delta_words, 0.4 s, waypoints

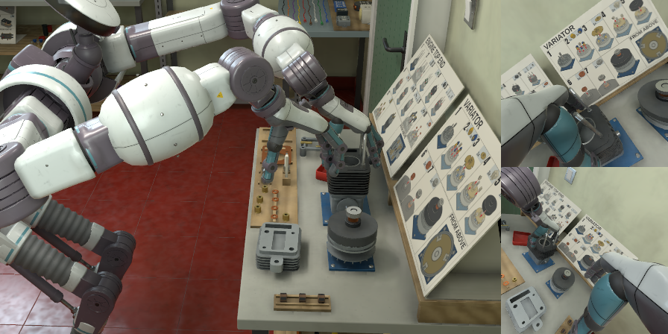R 90 610 1064, 0 100 0, 96 0 29, 111, tips 21 -8 153, 30 124 155, 6 124 155. L 236 755 1360, 1 100 0, -100 1 6, 98, tips 22 -2 153, 30 -127 154, 6 -114 154. Base. Camera 896, -1 49 87, 100 1 0

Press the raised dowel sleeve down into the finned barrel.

R right 2 down 1 tipaway 0t500500500i500501501m500500500 L right 1 down 3 away 2 ccw 1 close 21t500475501i499517503m500508500 B500500500
